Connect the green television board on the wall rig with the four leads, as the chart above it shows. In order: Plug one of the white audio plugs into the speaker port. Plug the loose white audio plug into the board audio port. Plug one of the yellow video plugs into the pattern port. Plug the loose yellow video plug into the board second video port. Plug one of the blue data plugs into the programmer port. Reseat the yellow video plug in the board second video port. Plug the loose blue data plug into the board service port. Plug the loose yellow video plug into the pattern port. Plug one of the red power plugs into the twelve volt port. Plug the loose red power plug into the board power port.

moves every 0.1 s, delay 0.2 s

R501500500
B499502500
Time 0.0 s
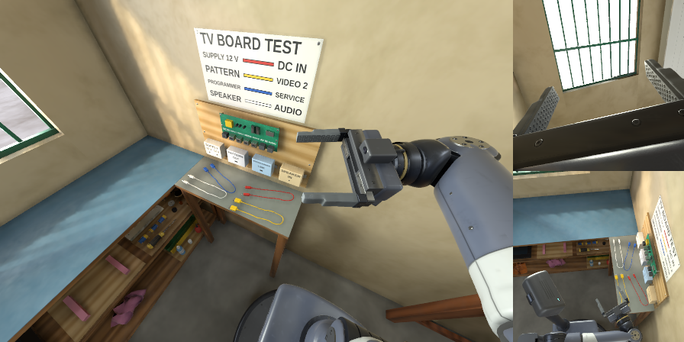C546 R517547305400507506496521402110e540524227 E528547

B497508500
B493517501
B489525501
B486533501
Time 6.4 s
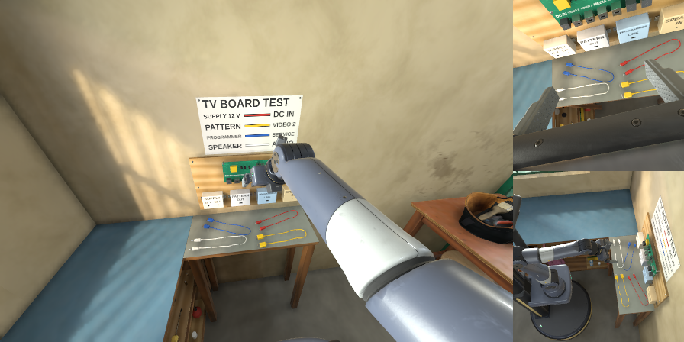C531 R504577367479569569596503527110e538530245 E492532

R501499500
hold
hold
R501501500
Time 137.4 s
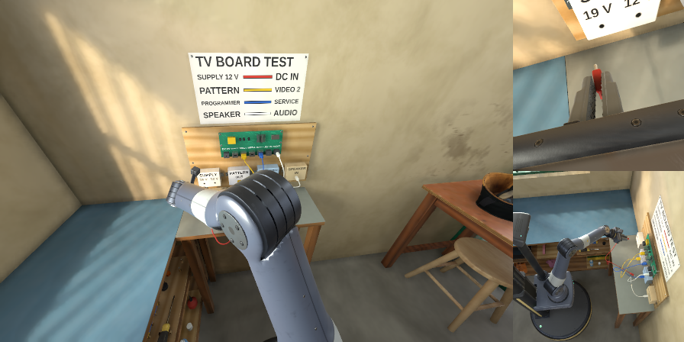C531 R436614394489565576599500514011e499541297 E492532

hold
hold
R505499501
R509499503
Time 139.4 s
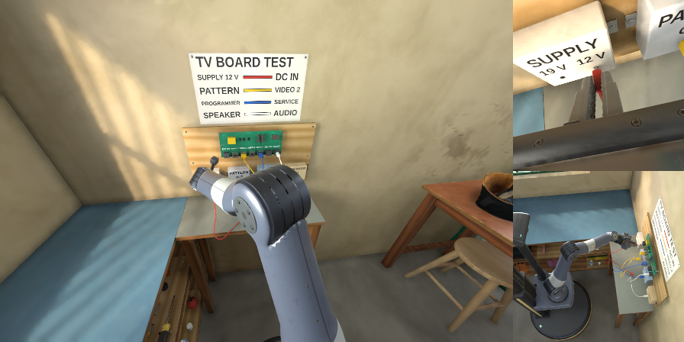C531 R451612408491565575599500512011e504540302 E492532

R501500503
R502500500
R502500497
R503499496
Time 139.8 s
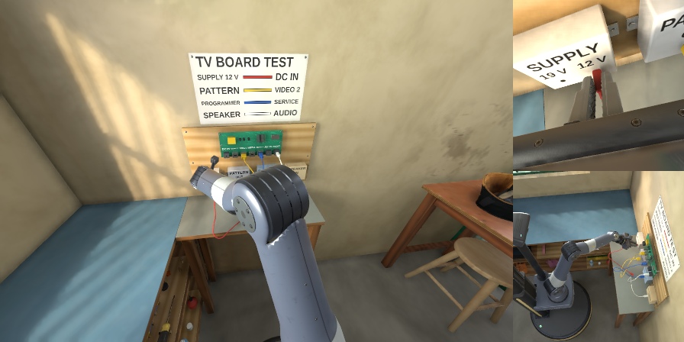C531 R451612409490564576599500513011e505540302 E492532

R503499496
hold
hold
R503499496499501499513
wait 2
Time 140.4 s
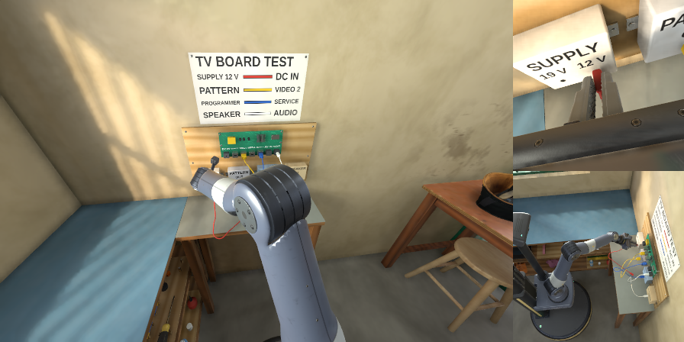C531 R452612408490564576599501513011e505540301 E492532

R501499499
R501498499
R501496496
R502491491
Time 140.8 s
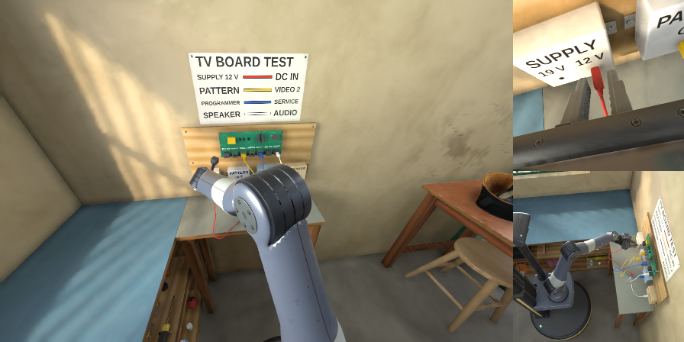C531 R452612408491564576599500512024e505540301 E492532

R503487485
R505486477500501501516
R507490470499502501500
R512494465499506500500
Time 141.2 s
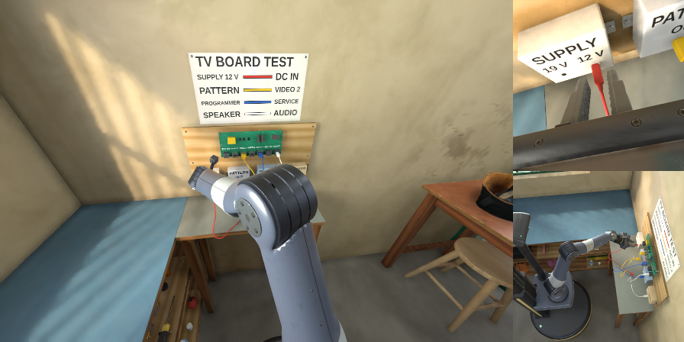C531 R453608403491564576599500512024e508537296 E492532

R517500463498511500500
R521504463497514500500
R524507463497515501500
R527511464496517501500
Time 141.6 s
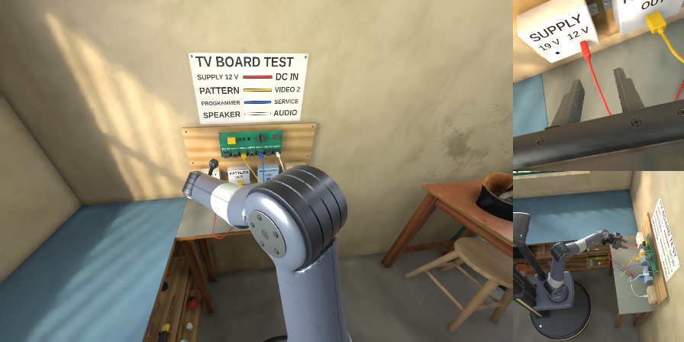C531 R458607388499566575600501501040e512532286 E492532

R528516470496517500500
R530521477496517500500
R532526483497516501500
R529525488497513500500
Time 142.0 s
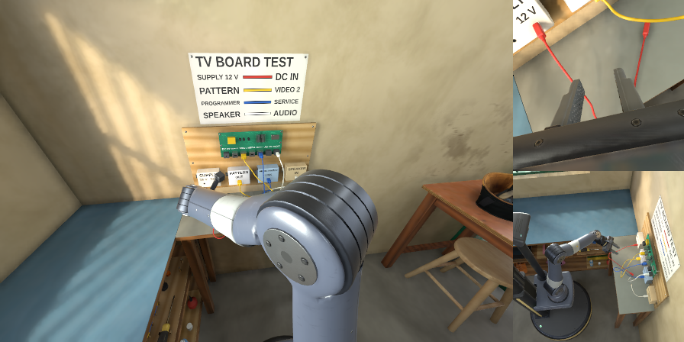C531 R470612374516569570597501476040e515531282 E492532

R520518493498509500500
R512510496498506500500
hold
hold
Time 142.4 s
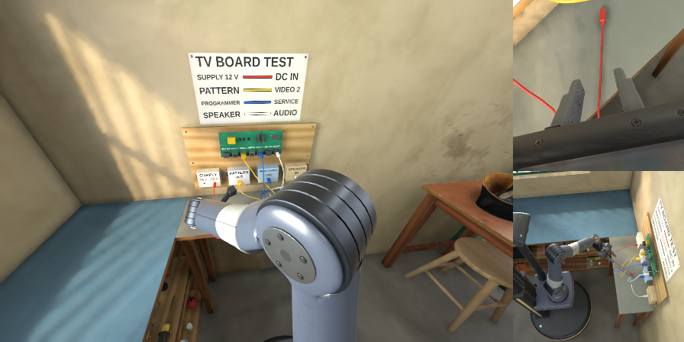C531 R480621369528572564592500460040e514531283 E492532

R501500500
hold
R502501501501499501494
R504502504502499501500
R509505508503498501500
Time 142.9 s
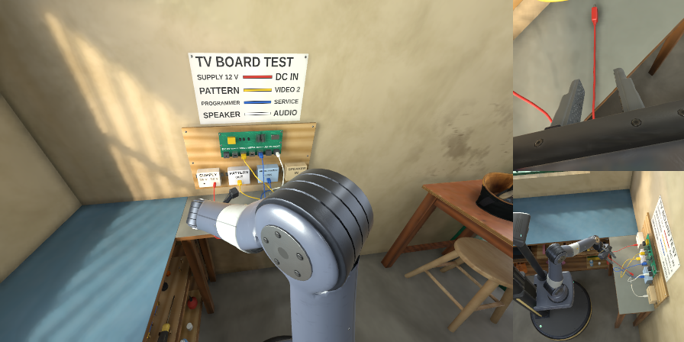C531 R481622369528572563591500459039e514531283 E492532

R513509514505496501500
R517511518507495502500
R519513520508495502500
R519513520508495502500
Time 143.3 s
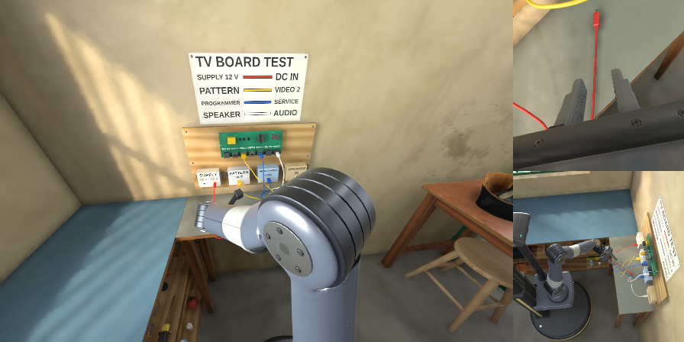C531 R485625374524569569593504463034e515531285 E492532

R518512521507495502500
R516508521505496502500
R514506522504497501500
R512504522503498501500
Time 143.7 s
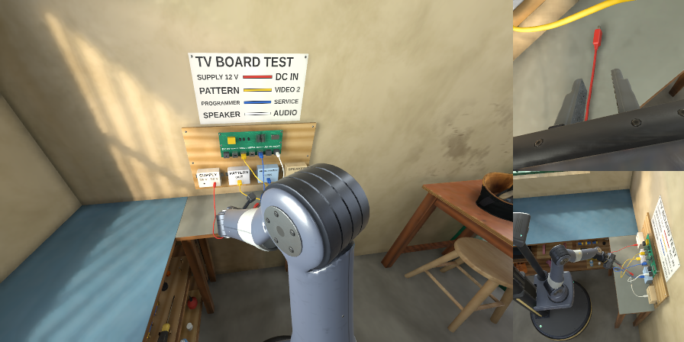C531 R492631383517562577595510471034e516533291 E492532

R511503520503499501500
R509502516
R506501511501499500500
R504500506
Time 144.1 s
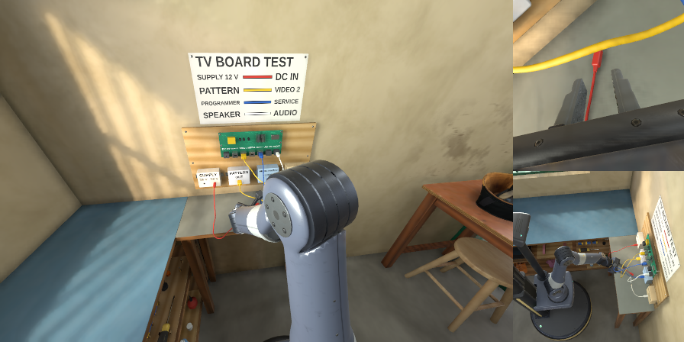C531 R497633392514559580596513474034e516535296 E492532

hold
hold
hold
R501501502
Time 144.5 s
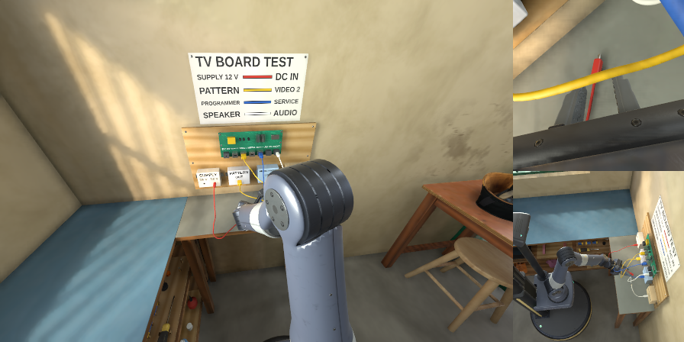C531 R498633394513558580596513475034e516535297 E492532

R501503506
R501506511
R502508514
R502507514
R502506513500499501500
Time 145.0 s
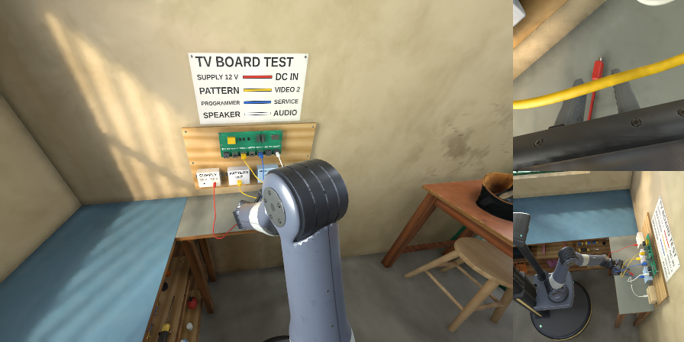C531 R499635398513558580596513475034e515537302 E492532

R502504508
R502502505
hold
hold
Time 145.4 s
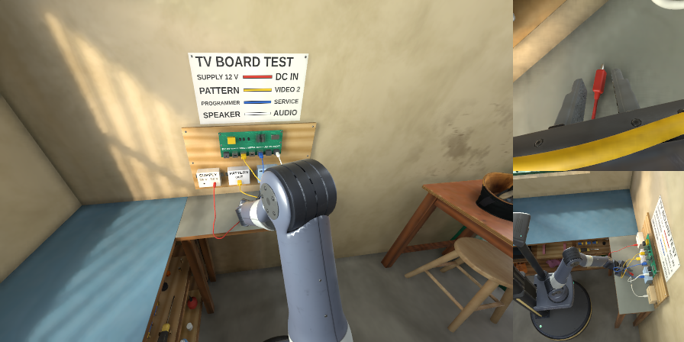C531 R499638403512559580596513475034e515539305 E492532

hold
R500499499501500500466
hold
hold
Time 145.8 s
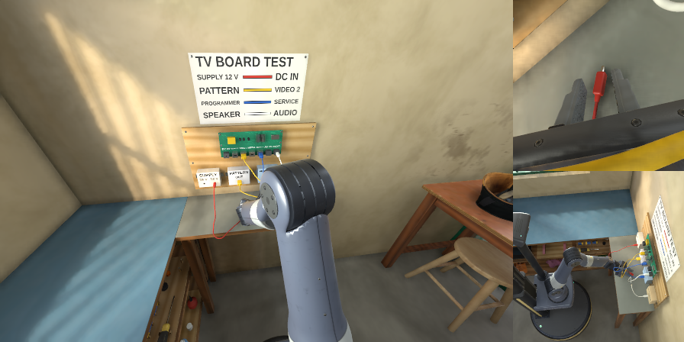C531 R499638403512558580596514475032e515539305 E492532

R501500500
hold
hold
hold
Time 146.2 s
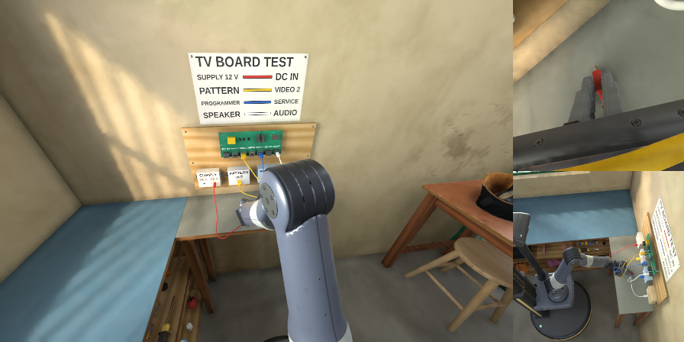C531 R499638403512558581596514476011e515539306 E492532

hold
R500499495
R498498490
R495495482
R493492475499499500500
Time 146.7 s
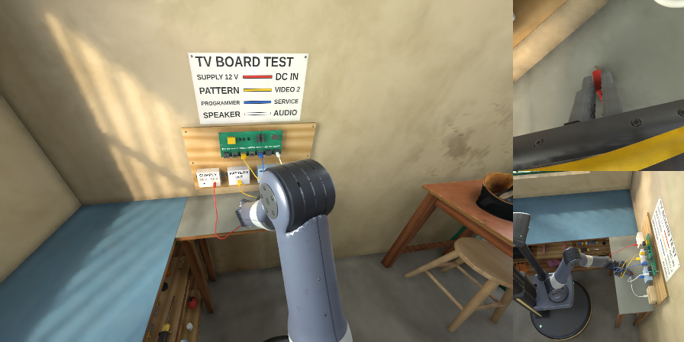C531 R499638401512558581596514476011e515539304 E492532

R488489469500498499500
R484485467500497499500
R478480466500495498500
R475476469500494498500
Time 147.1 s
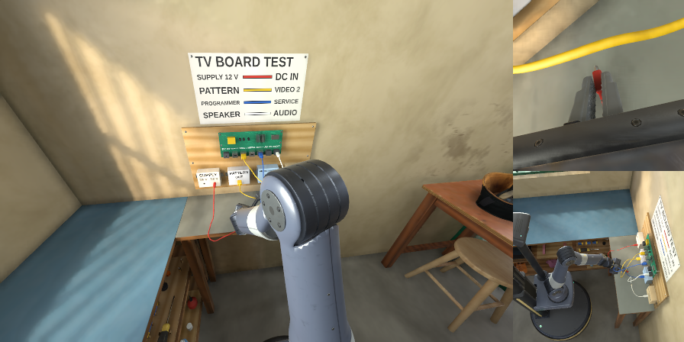C531 R493633389511558581597513478011e515534294 E492532

R475470474500493498500
R478464480499493498500
R482458487499493498500
R485453494500493497500
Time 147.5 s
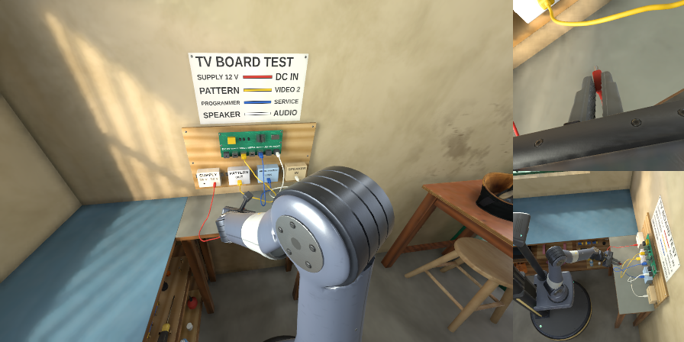C531 R483620377505558582599509488011e520530281 E492532

R489451500500492497500
R492451505500492498500
R496452513501493498500
R498455520501493497500
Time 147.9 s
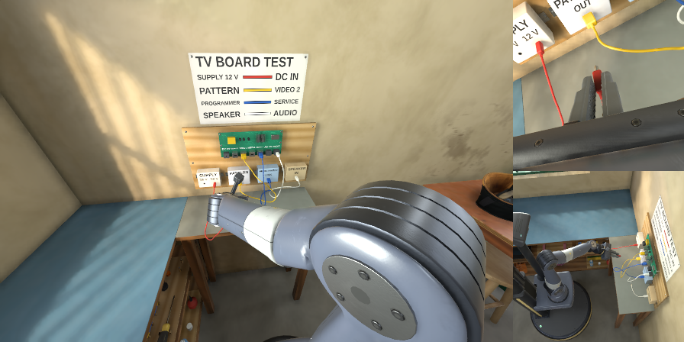C531 R478600377498558581600505499011e528528271 E492532

R501463528500493497500
R501470534500494498500
R501479538501495498500
R500487537501496498500
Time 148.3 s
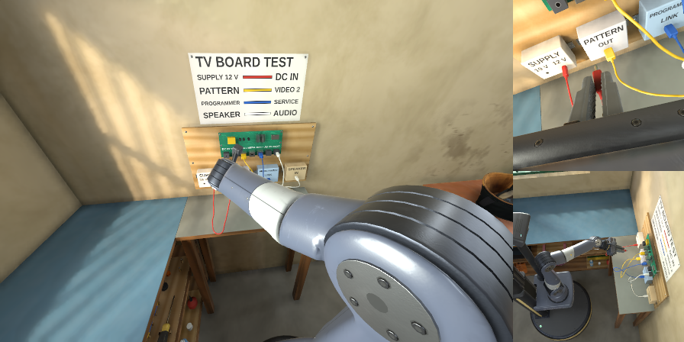C531 R477584388492558581600502508011e528528273 E492532

R500494529
R500497519500498500500
R501498508
R501499502
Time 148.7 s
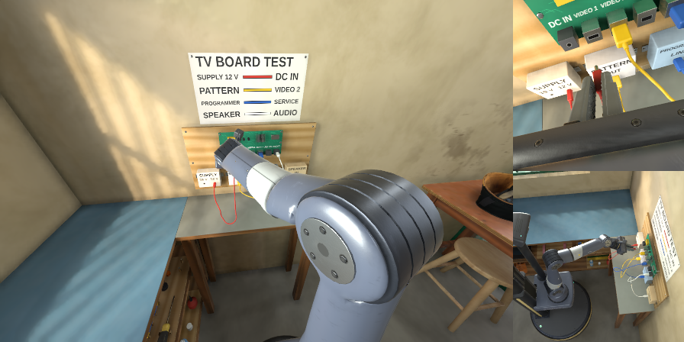C531 R477580401489558581599500513011e524529281 E492532

hold
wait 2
R497499501
R493498503
R488497506
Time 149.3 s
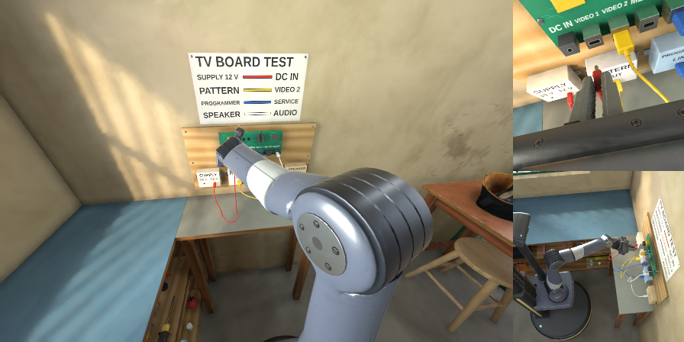C531 R476580402489558581599501513011e523529282 E492532

R484495507500501499500
R485495509
R489497509
R494498509
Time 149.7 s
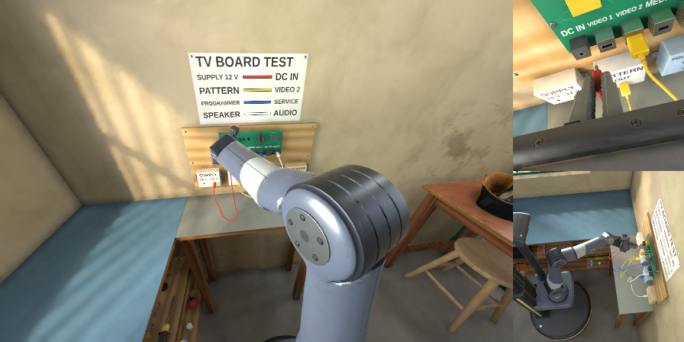C531 R470579404490558581599500512011e520531286 E492532

R498498508
R500499509
R500499509
R500499510
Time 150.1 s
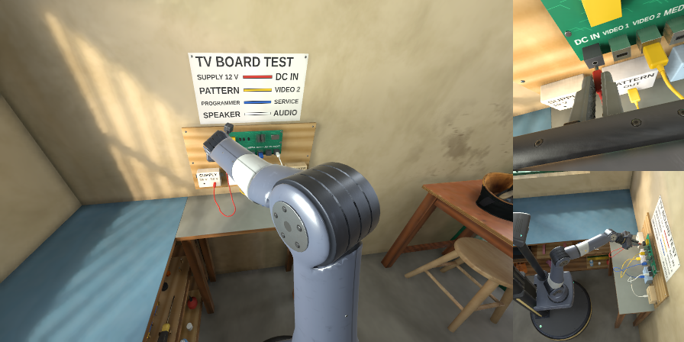C531 R468578408490558581599500512011e518532290 E492532

R499499512
R499500512
hold
R501499505
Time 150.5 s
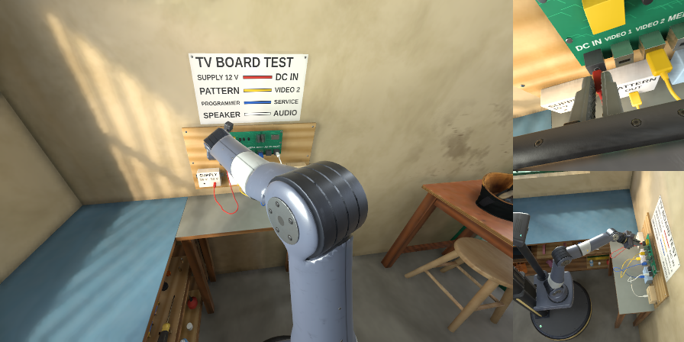C531 R467578412490560580599500512011e516533293 E492532

R501499501
R501499499
R502499497
R502499497
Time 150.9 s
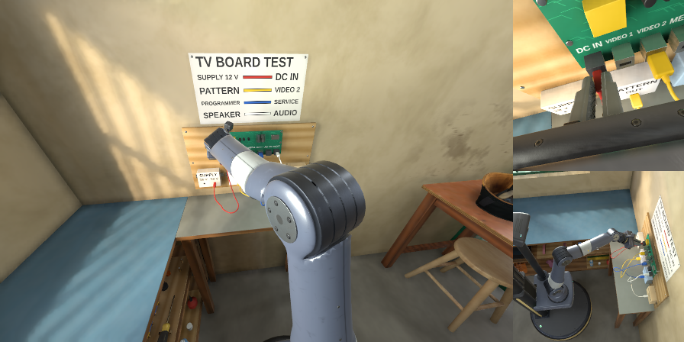C531 R467578411490559580599500513011e517533292 E492532

hold
hold
R502499497500500500513
hold
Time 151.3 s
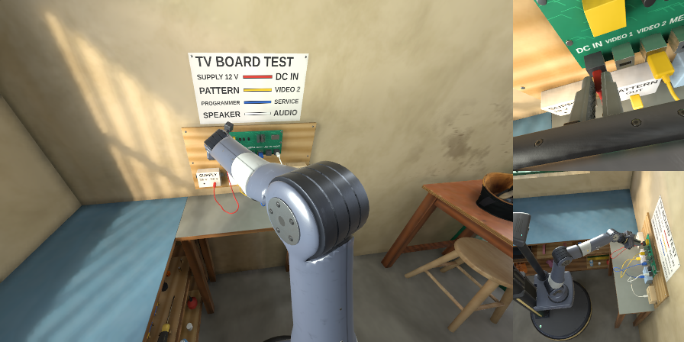C531 R467578411490558581599500513011e517533291 E492532

hold
hold
R501498498
R501495496
R502491490
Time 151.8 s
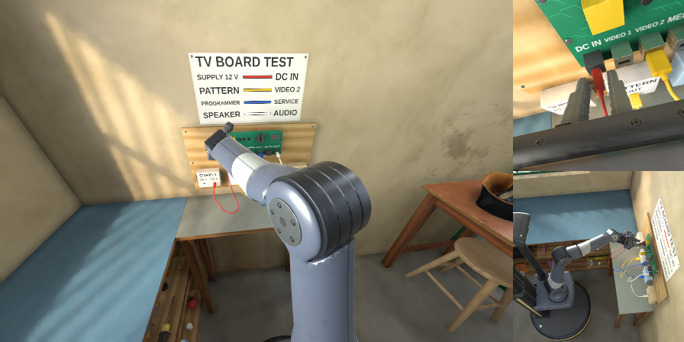C531 R468578410490558581599500513024e517533291 E492532

R503487483
R504484473500500500540
R506485464500500500540
R510488460499500500540
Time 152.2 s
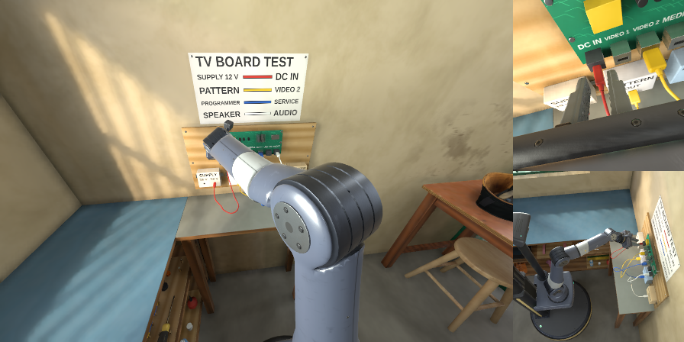C531 R468574405490558581599500513024e520530284 E492532

R516492460498499500540
R525497462498497500540
R534503467497496500540
R541508471495495499540
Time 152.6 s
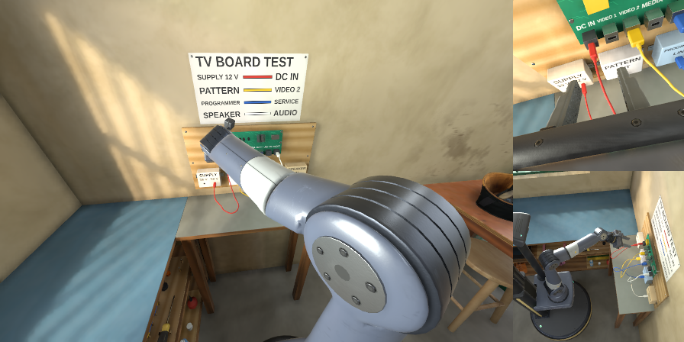C531 R473570388489559580599500514056e530527269 E492532

R544510473495494499540
R544510474495494499500
R542509475495495499500
R534508479496496499500
